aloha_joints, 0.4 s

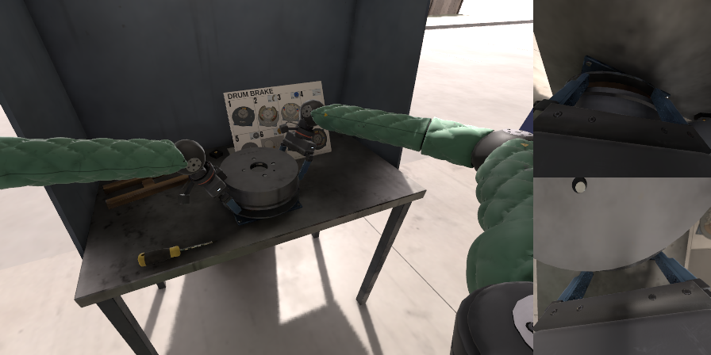R joints 73 68 -78 92 -71 80 -78, 770 -484 879, -7 44 -90, 99 15 0, 110. L joints 96 14 -109 98 92 -46 3, 729 -229 875, 7 -43 -90, 99 16 -1, 110. Torso joints 628. Base. Head -29 36. Camera 147 -52 1401, 70 -39 -60, -48 -88 0
[1.679, 0.239, -1.896, 1.709, 1.605, -0.798, 0.051, 1.00, 1.270, 1.188, -1.355, 1.604, -1.246, 1.397, -1.367, 1.00, 0.628, 0.000, 0.000, 0.000, -0.501, 0.624]

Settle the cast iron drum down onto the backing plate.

[1.677, 0.233, -1.890, 1.709, 1.579, -0.755, 0.075, 1.00, 1.261, 1.180, -1.348, 1.610, -1.209, 1.390, -1.381, 1.00, 0.629, 0.000, 0.000, 0.000, -0.499, 0.625]
